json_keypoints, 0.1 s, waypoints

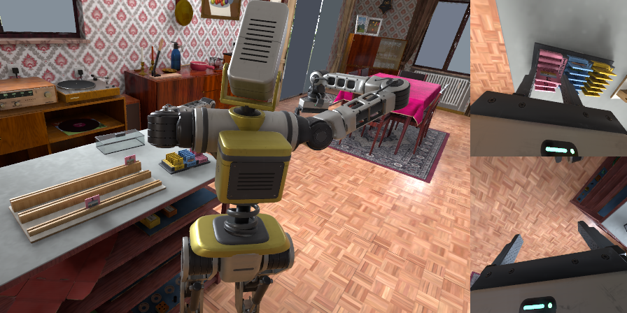R 350 -356 270, 0 0 -100, 0 100 0, 110. L 562 68 74, -7 10 -99, -52 85 12, 47. Base. Camera -728 207 684, 87 -21 -44, -19 -98 10
{"right": {"points": [349.8, -355.9, 390.3, 349.7, -421.0, 270.3, 349.9, -291.0, 270.3]}, "left": {"points": [570.1, 55.7, 192.7, 544.9, 96.6, 77.7, 579.6, 39.5, 69.5]}, "base": [0.0, 0.0, 0.000]}

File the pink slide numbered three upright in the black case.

{"right": {"points": [350.6, -355.2, 390.2, 350.5, -420.2, 270.2, 350.6, -290.2, 270.2]}, "left": {"points": [570.7, 54.7, 185.1, 547.2, 93.6, 69.8, 578.8, 40.2, 62.3]}}
